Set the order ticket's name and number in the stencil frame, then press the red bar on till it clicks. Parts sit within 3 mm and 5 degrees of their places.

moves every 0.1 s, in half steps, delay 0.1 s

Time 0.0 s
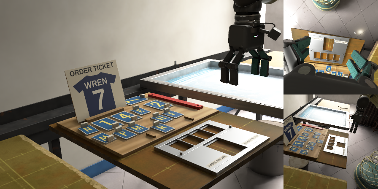C517 R567561463500600500417500444112e673502520

hold
B502500504
B506500514
B512500527
R496502499 B519501539
B524501551
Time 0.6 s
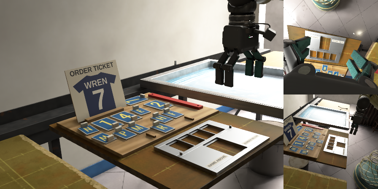C517 R558560456499600500422499437112e659502522

R497502497 B528501559
B531502567
B533502572
B534502573
B534502573
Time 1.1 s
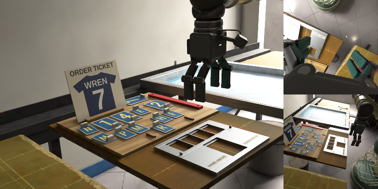C517 R532561429500600500440500420112e613502519

B533502570
B530502564
B526502556
R502498499 B522501545
B516501533
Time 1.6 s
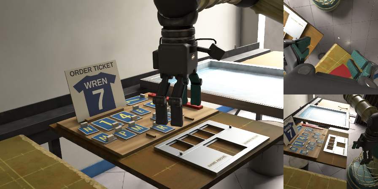C517 R515561400500600500460500408112e574502506

R501498504 B510501521
hold
R503498503
hold
hold
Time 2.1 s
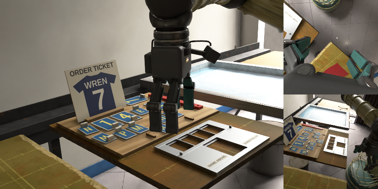C517 R513561396500600500464500407112e568502504

hold
hold
R500500500500500500460
R499500503500502500460
R497500509500506500460
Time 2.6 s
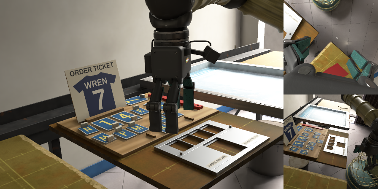C517 R513561397500600500463500407100e568502504

R490500526500516500460
R479500547500526500460
R468498569500538500467
R462498584500550500500
R457500594500556500500
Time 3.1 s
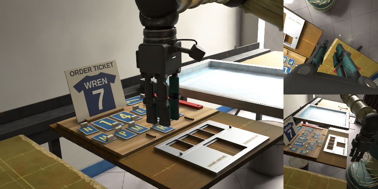C517 R506561411500600500437500422027e572501512

R456502598500558500500
R455502601500558500500
R453502601502558499500
R455514601502558499500
R454532599503558501500
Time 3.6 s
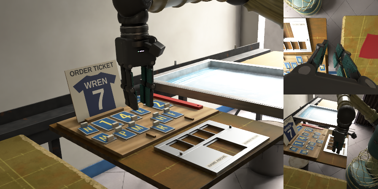C517 R493562439501600499406500467027e579501524

R455552601503560501500
R454566599501560502500
R454574599501558502500
R454576599500558500500
R454576599502558499500
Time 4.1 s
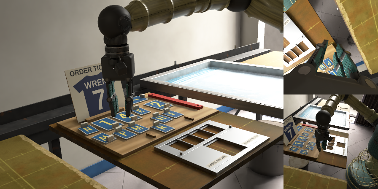C517 R480580466500600499403500523027e580508532

R456578598503558501500
R460574591501552502500
R464570577501546502500
R473554555503534501500
R484538535503520501500
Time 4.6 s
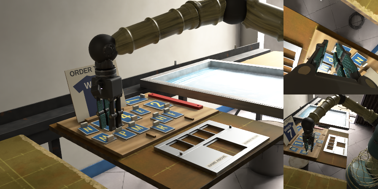C517 R469599489501600500424501565027e578518536

R492516515501510502500
R497506505
hold
R499500498
hold
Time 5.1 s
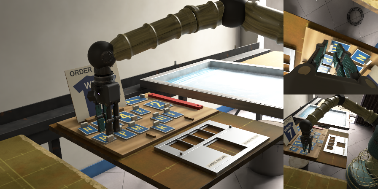C517 R468602492500600500427500568027e577520537

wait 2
R500504500
R501510502
R502522506
R504530505
R503528503
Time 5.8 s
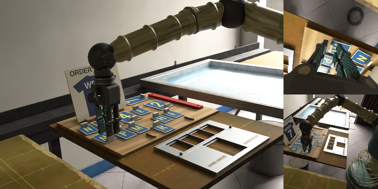C517 R468605492500600500427500568027e577522538

R500518500500500500473
R499508498
hold
hold
R500498500
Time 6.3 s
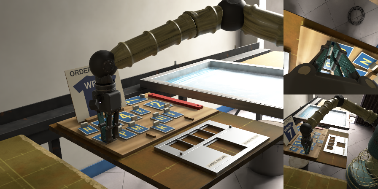C517 R469609493500600500427500568009e577523538

R500492500
R500482500500502500500
R504466499500506500500
R508454499500512500500
R516460499500528500500
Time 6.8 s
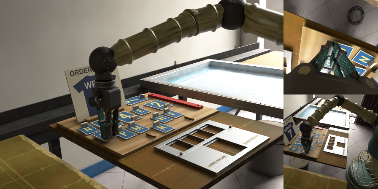C517 R469604492500600500429500570009e579519538

R524474496501546502500
R532488494501564502500e524456503
R540494493501576502500
R542498495501580502500
R545498496501580502500
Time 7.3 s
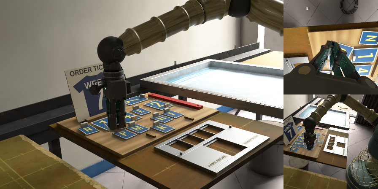C517 R477599492498600501476499597009e585508539

R543500497503582501500
R542498495503582501500
R544498492503582501500
R544498494503582501500
R545498496504582501500
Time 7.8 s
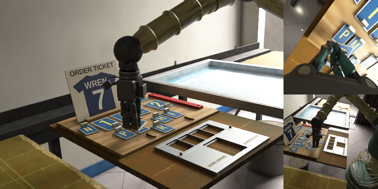C517 R490599491498600504552498586009e592495536

R542498495504582499500e516448465
R542498493504582499500
R542498495504582499500
R544498494504582499500
R544498494501582497500
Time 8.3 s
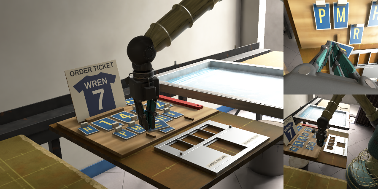C517 R502599490502600507597496524009e597481527

R544498494501582497500
R542500495503580497500
R542500495503578497500
R540502493501574497500
R530510497501560497500
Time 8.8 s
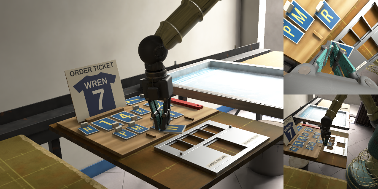C517 R514599488509599505586495450009e601471518

R522522497501544497500
R512532498499524498500
R506536498499510498500
R502524499
R500510500
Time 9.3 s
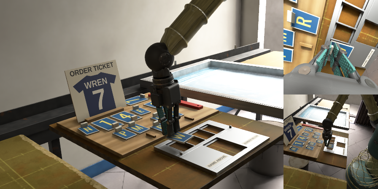C517 R518606488512599502568493427009e599472515

hold
hold
hold
R501504496501500502500
R503506495
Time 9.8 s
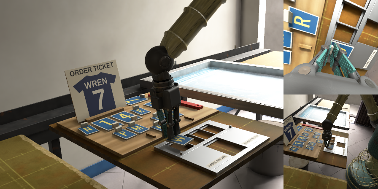C517 R518607488511599502568494427009e598472515

R501508496
R499508498
R500508500
R500506500
R496504499
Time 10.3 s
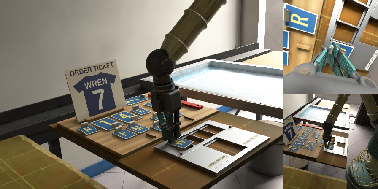C517 R518609487511599502568494427009e597472515

R494504500
R498506501498500507500
R502506499497500511500
R504504501499500515500
R506506500499500515500
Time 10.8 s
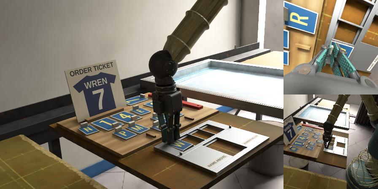C517 R518611487503600501568498427009e599471515

R504504501499500509500
hold
R500502500
hold
R500502500500500500518
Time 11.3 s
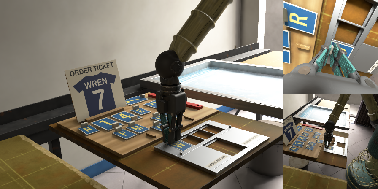C517 R518611487499600500568500427009e601470516

R500502500
hold
hold
hold
R500494500
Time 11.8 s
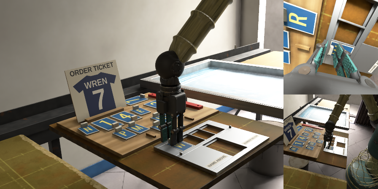C517 R518611487499600500568500427027e601470516

R499484503
R494466514
R490452533
R478456562
R469466586
